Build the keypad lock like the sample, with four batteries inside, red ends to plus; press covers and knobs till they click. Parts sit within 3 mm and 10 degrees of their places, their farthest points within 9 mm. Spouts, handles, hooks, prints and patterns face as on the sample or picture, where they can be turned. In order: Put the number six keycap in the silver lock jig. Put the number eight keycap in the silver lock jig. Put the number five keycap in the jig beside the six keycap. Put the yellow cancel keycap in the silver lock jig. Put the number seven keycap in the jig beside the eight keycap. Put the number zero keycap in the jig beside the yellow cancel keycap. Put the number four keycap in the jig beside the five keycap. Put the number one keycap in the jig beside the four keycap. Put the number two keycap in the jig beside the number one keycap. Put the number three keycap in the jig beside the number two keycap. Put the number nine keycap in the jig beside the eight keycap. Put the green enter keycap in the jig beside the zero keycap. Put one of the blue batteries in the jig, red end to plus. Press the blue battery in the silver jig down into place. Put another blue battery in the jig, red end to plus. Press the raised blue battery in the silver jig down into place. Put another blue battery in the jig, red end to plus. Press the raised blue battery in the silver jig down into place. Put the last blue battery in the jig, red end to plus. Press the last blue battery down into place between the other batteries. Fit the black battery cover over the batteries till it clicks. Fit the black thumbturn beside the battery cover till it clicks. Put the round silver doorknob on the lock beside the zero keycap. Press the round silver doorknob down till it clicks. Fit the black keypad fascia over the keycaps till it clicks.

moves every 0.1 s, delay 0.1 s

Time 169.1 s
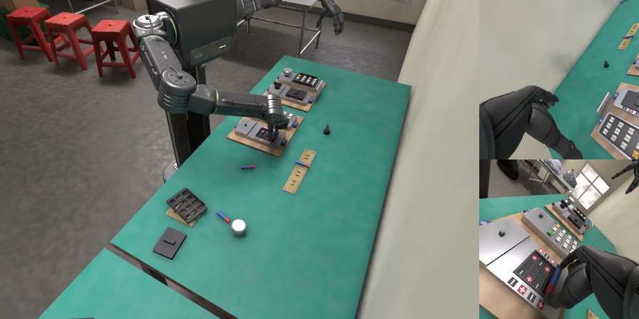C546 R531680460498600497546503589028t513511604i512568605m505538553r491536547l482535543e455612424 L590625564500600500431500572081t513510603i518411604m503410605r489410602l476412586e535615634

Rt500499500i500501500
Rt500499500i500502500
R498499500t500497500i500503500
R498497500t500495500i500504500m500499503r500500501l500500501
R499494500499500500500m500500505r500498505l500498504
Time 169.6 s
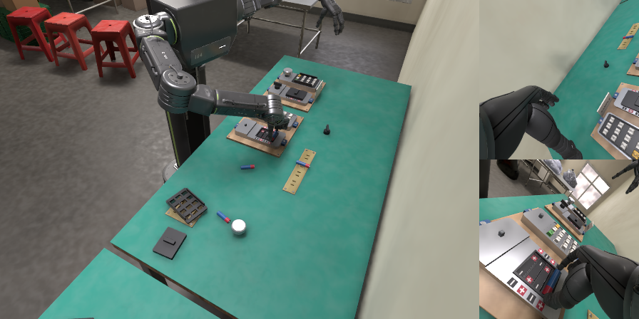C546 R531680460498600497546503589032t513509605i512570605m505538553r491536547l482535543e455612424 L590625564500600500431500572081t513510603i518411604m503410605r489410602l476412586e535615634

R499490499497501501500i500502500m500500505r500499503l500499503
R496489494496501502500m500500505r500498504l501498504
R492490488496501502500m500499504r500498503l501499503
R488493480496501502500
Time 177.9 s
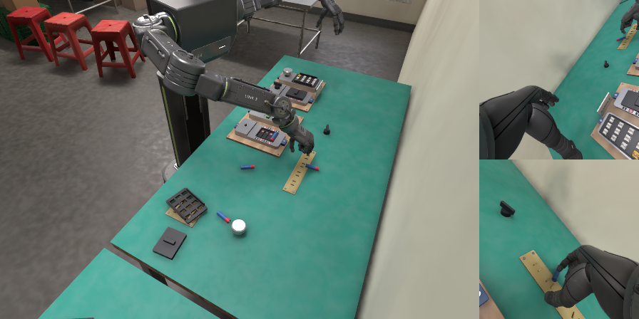C546 R552676432500600500597500476025t512513605i513566606m505536562r492533555l482533550e461600427 L590625564500600500431500572081t513510603i518411604m503410605r489410602l476412586e535615634

R515504489501503503500t501494500i500506500
R522507484502504505500t500491500i499509500
R525510483502505506500i500507500
R524512484502504505500
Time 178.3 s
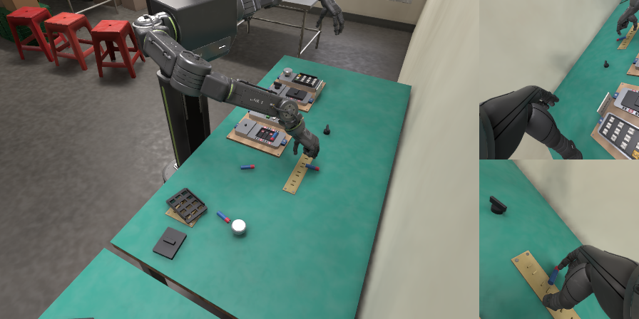C546 R556678429496600501596504473035t512507605i512573606m505536562r492533555l482533550e465602429 L590625564500600500431500572081t513510603i518411604m503410605r489410602l476412586e535615634

R520513487502504505500
R513510492
hold
hold
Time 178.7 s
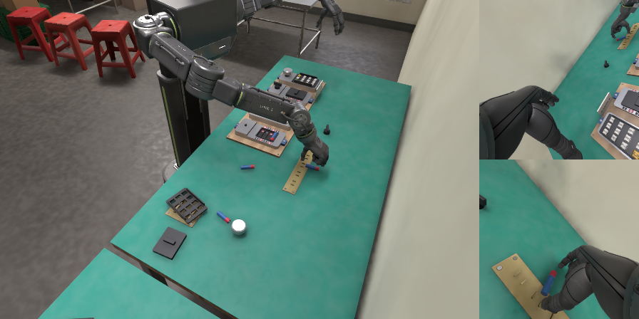C546 R563682425491599503595510470038t512504605i513574606m505536562r492533555l482533550e474610436 L590625564500600500431500572081t513510603i518411604m503410605r489410602l476412586e535615634

hold
hold
hold
R499505499
R499511499500499500500
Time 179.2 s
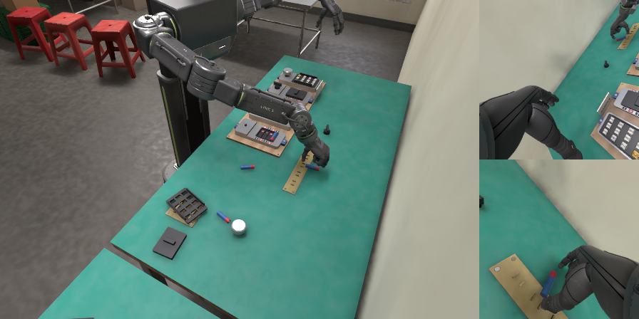C546 R563682425491600503595510469038t512504605i513574606m505536562r492533555l482533550e474610437 L590625564500600500431500572081t513510603i518411604m503410605r489410602l476412586e535615634

R499514499
R499513499
hold
R498504500
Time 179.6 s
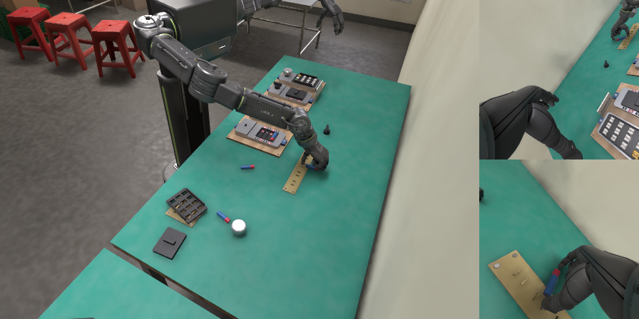C546 R563686424490599503595510470038t512504605i513574606m505536562r492533555l482533550e475613438 L590625564500600500431500572081t513510603i518411604m503410605r489410602l476412586e535615634

hold
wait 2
Rt501502500i500499500
Rt501504500i500493500
Ri500492500
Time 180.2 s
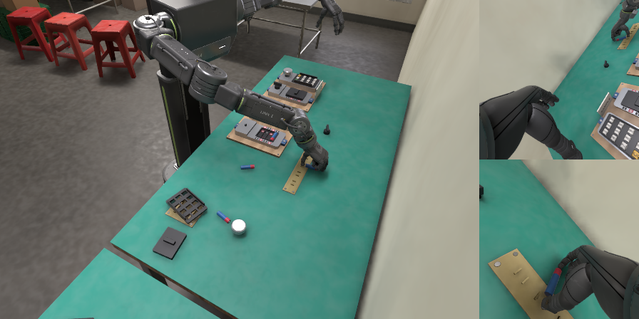C546 R563687424490599503595510470037t512505605i513573606m505536562r492533555l482533550e475614438 L590625564500600500431500572081t513510603i518411604m503410605r489410602l476412586e535615634

Rt500504500i500497500
Rt500504500i500497500
hold
Rt500504500
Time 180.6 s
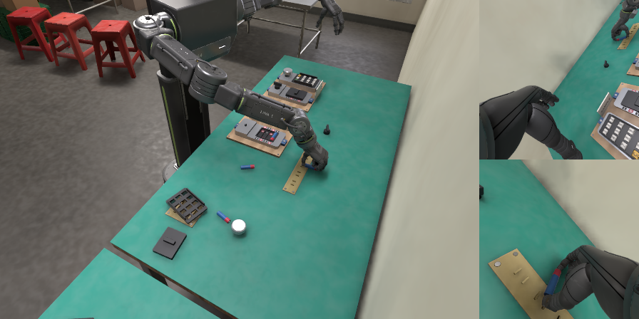C546 R563687424490599503595510470031t513507605i513567606m505536562r492533555l482533550e475614438 L590625564500600500431500572081t513510603i518411604m503410605r489410602l476412586e535615634

Rt500502500i500497499
Rt500507500i500493499m500500499r500500499l500500499
Rt501512499i501488498m500500497r500500497l501500498
R499499500t501513499
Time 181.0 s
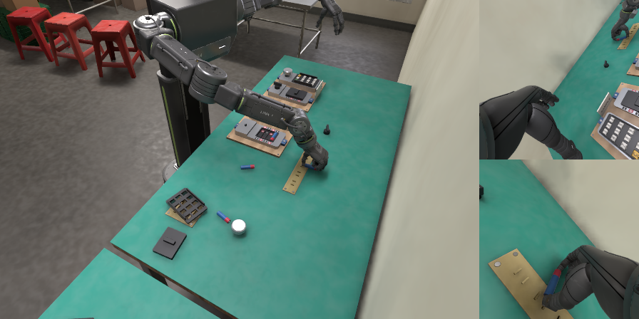C546 R563687424490599503595510470030t513508605i513565605m505536561r492534554l482533549e475614438 L590625564500600500431500572081t513510603i518411604m503410605r489410602l476412586e535615634

R499496500t500514498i501488498m500500497r500500497l501500498
R499492500m500500497l500500498
R499483500500498499500r500500498l500500498
R497475502500496499500t501513499m500500497r500500498l500500498e496483493
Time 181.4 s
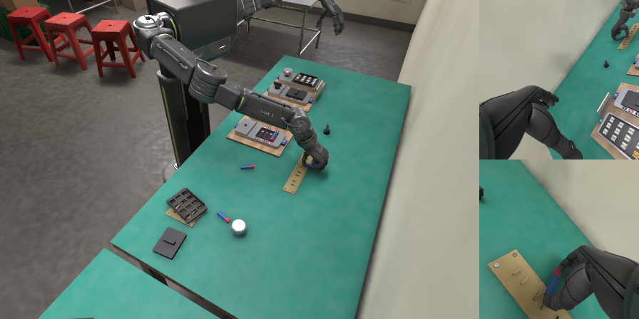C546 R563685424491600503595510470029t512509604i512565605m505537557r492533551l483533547e475613437 L590625564500600500431500572081t513510603i518411604m503410605r489410602l476412586e535615634

R492473507500490499500
R485476514500484499500t501511500i501490499m500500498r500500498l500500498
R480482519500479499500m500500498
R477487522500476498500m500501498r499501498l500501498
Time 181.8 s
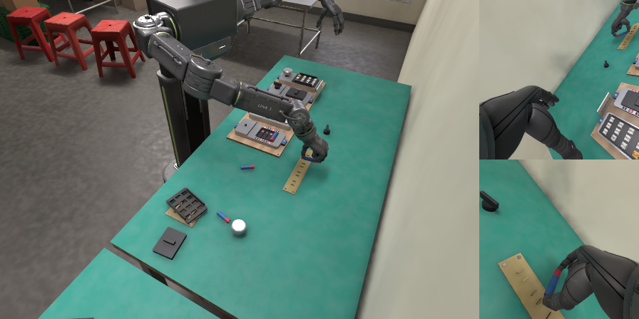C546 R560678427491600501598509484029t513509605i512565605m505537554r492533549l482533544e470607433 L590625564500600500431500572081t513510603i518411604m503410605r489410602l476412586e535615634

R476491524500475498500
R476493525500475498500
R476494525501475498500t500512498i501488498r500501499l500501499
R475494525501475499500e481502489
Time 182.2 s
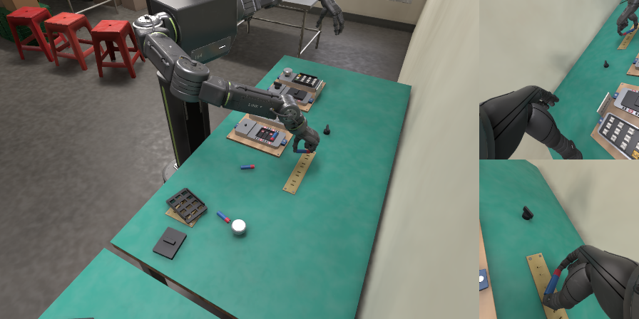C546 R553675435493600499599507511030t513509605i512565605m505538553r491534548l482534543e462606428 L590625564500600500431500572081t513510603i518411604m503410605r489410602l476412586e535615634

R475495524501475499500e481503490
R475495524501475499500e484502492
R475496524501475498500t501511500i502490499r500501500
R475495525501474498500t501510500
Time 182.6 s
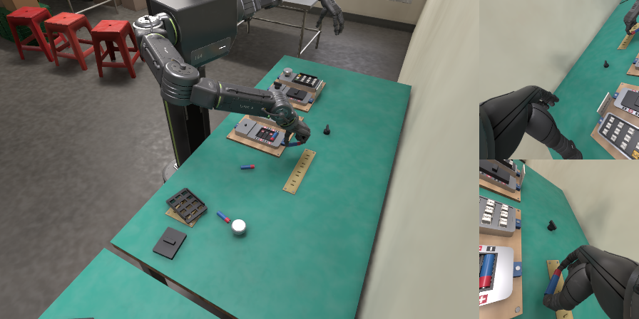C546 R546673442495600498593505537030t512509604i513565605m505538553r492535547l482535543e456606424 L590625564500600500431500572081t513510603i518411604m503410605r489410602l476412586e535615634

R475496525501474499500i501491499
R475495524501475499500t500511499i500489498
R475496524502475499500t500513499i500488498
R475496524502475499500i501488498
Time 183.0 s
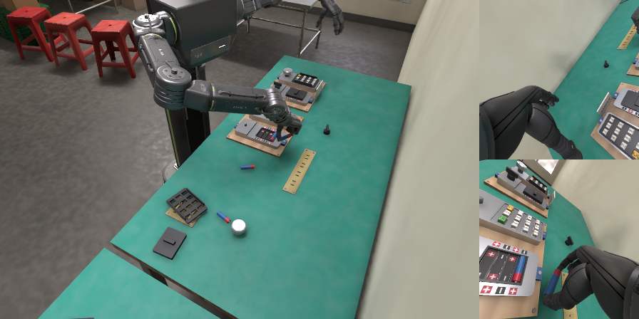C546 R538672450498600498579503561030t512509605i512565605m505538553r492536547l482535542e452609423 L590625564500600500431500572081t513510603i518411604m503410605r489410602l476412586e535614634

R476497524502475499500
R476498524502475499500t501512499
R476502524502476499500e496507499
R477507522502478499500
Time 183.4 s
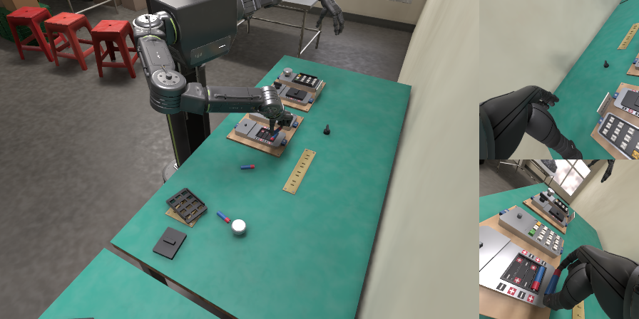C546 R532672457499600499563501578030t512509605i513565605m505538553r492536547l482535542e449611422 L590625564500600500431500572081t513510603i518411604m503410605r489410602l476412586e535614634

R483515516501484500500
R490519509501490500500
R495516504
hold
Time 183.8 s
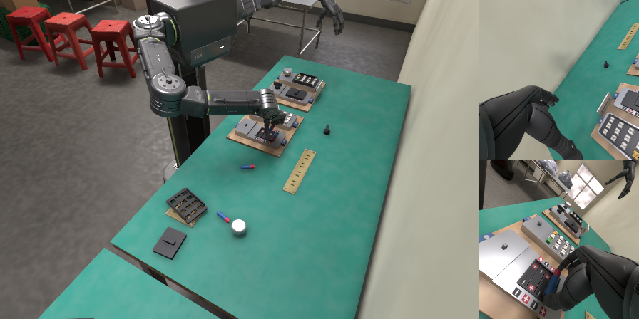C546 R527677461500600500548500588030t512509605i513565605m505538553r492536547l482535542e449615422 L590625564500600500431500572081t513510603i518411604m503410605r489410602l476412586e535615634

R498504501
hold
hold
hold
R500501500
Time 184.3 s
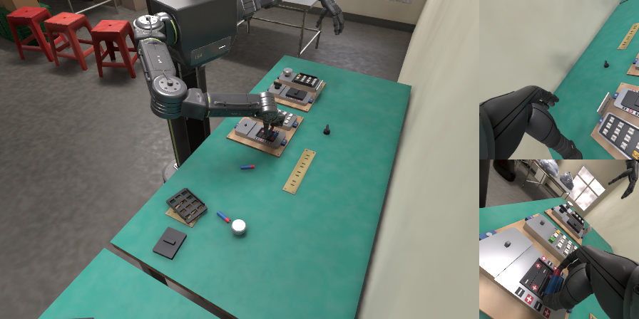C546 R527678462500600500548500588030t512509605i513565605m505538553r492536547l482535542e449616423 L590625564500600500431500572081t513510603i518411604m503410605r489410602l476412586e535615634

R500502501
R500504501
R499505501
R499506501
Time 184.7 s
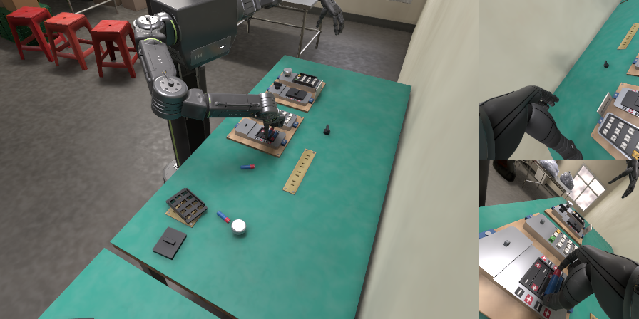C546 R528679462500600500548500588030t512509605i513565605m505538553r492536547l482535542e449617423 L590625564500600500431500572081t513510603i518411604m503410605r489410602l476412586e535615634

R499505501
R499504500
hold
hold
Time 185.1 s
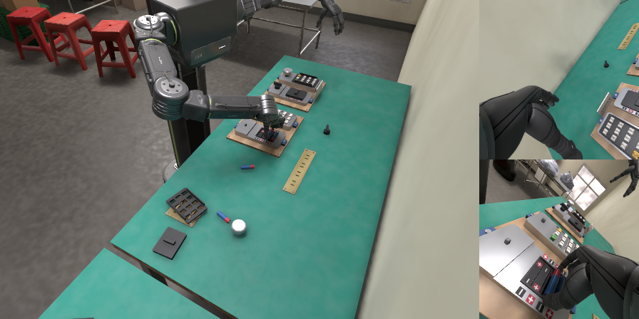C546 R528681462500600500548500588030t512509605i513565605m505538553r492536547l482535542e450617423 L590625564500600500431500572081t513510603i518411604m503410605r489410602l476412586e535615634

hold
R498499500499500500500
hold
hold
hold
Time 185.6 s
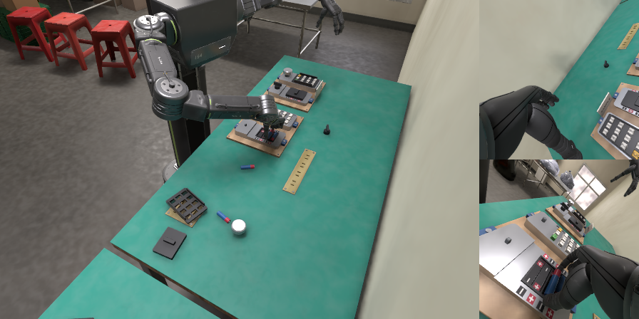C546 R527681462500600500548501588030t512509605i513565605m505538553r492536547l482535542e450617423 L590625564500600500431500572081t513510603i518411604m503410605r489410602l476412586e535615634

R499500500t501509499i501492499
Rt500503500i500497500
Rt500499500i500501500
Rt500499500i500501500
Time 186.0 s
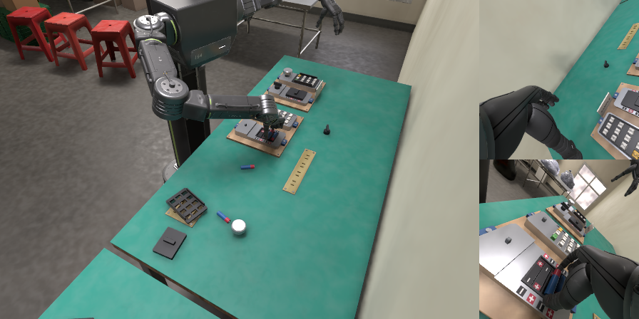C546 R527681462499600499548501588031t512508605i512566605m505538553r492536547l482535542e450617423 L590625564500600500431500572081t513510603i518411604m503410605r489410602l476412586e535615634

R499499500t500498500i500502500
R499497500t500498500i500502500
R499493500499500500500t500496500i500504500
R498489500497500501500t500498500i500505500m500499503r500499502l500499502
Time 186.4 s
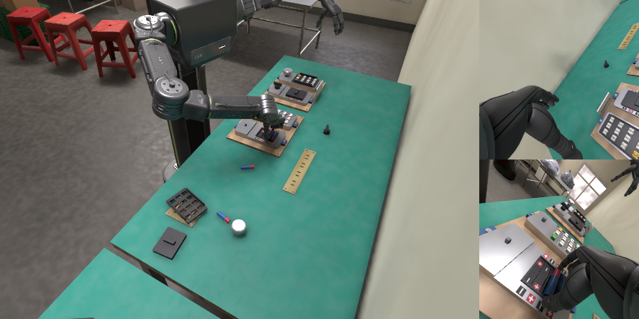C546 R528680462500600499548501588035t512505605i512569605m505538553r492536547l482535542e450617423 L590625564500600500431500572081t513510603i518411604m503410605r489410602l476412586e535615634

R495487495495500502500t500501500m500499506r500498505
R492488488495500503500t500501500m500499506r500500504l500499505
R488492480495500503500t500501500m500500505r500500503l500499503e494488496
R485497476495499503500m500500503e489489495
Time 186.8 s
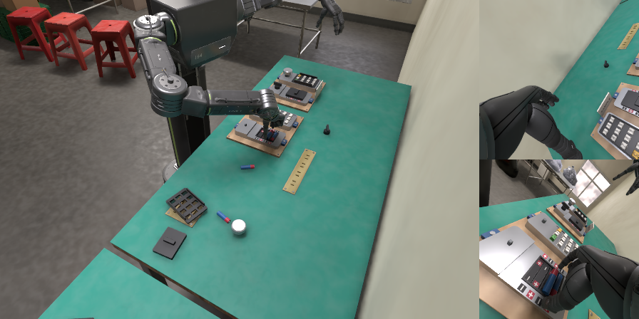C546 R526677460497600495548506588036t512505605i512573605m505536559r492535551l482533546e450614422 L590625564500600500431500572081t513510603i518411604m503410605r489410602l476412586e535615634

R487502480m500500502r500500502l500500501
R492507488l500500502
R496509495m500500501r500500502l501500501
R498510499r500499502l501500502
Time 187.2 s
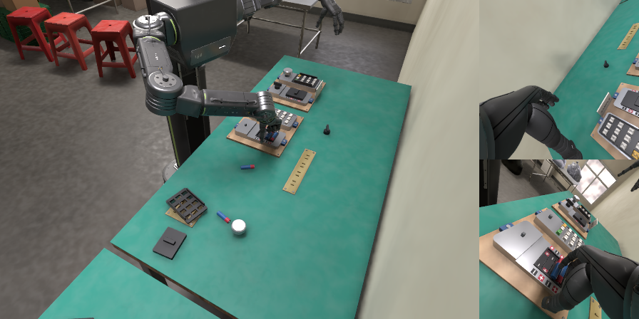C546 R523678454495600491547510588037t512505605i512574605m505536562r492535554l482533548e447612421 L590625564500600500431500572081t513510603i518411604m503410605r489410602l476412586e535615634

R499512499i500499500r500500501
R499513499r500500501
hold
hold
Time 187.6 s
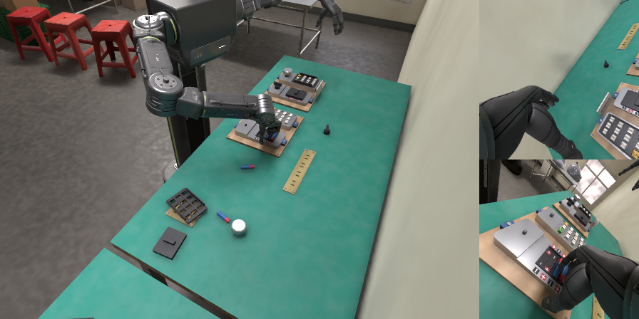C546 R523680454496600492547509588037t512505605i513573605m505536562r492534555l482533550e447614422 L590625564500600500431500572081t513510603i518411604m503410605r489410602l476412586e535615634

Ri500499501
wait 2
R498504499t500499500i500501501
R498498499
R498489498498502501500i500502500
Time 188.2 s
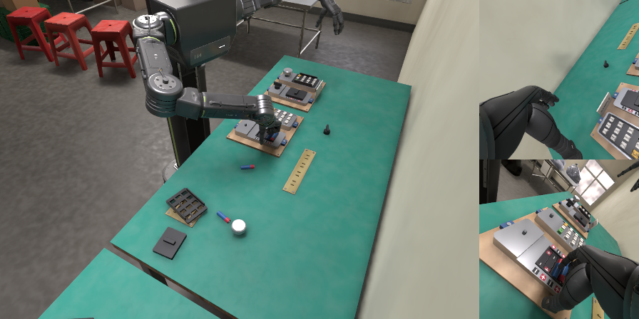C546 R523680454496600493547508588037t512505605i512573606m505536562r492534555l482533550e447614421 L590625564500600500431500572081t513510603i518411604m503410605r489410602l476412586e535615634

R498481497498505501500
R494479491499511500500
R489484485501517499500e479488493
R486491478502521499500e471489492
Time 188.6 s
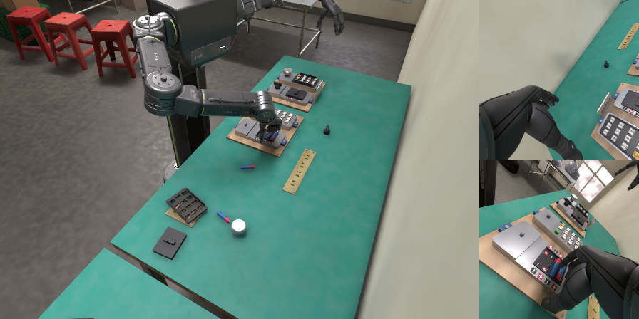C546 R523676453495600491551510586038t512505605i512575606m505536562r492534555l482533550e445611421 L591625564500600500431500572081t513510603i518411604m503410605r489410602l476412586e535615634

R484496475502523498500
R484499473502524498500
R484501473502524498500
R483502474502524498500
